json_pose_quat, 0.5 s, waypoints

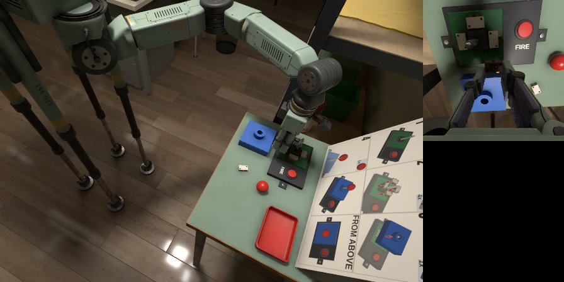R 783 137 69, 0 0 -100, -1 -100 0, 27. Base. Camera 757 -349 617, -23 55 -80, 87 49 8
{"arm": {"position": [0.783, 0.137, 0.069], "rotation": [0.001, 1.000, -0.003, 0.001], "gripper": 0.027}, "base": [0.000, 0.000, 0.000]}

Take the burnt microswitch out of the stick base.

{"arm": {"position": [0.731, 0.006, 0.048], "rotation": [0.003, 0.977, -0.211, 0.000], "gripper": 0.000}}
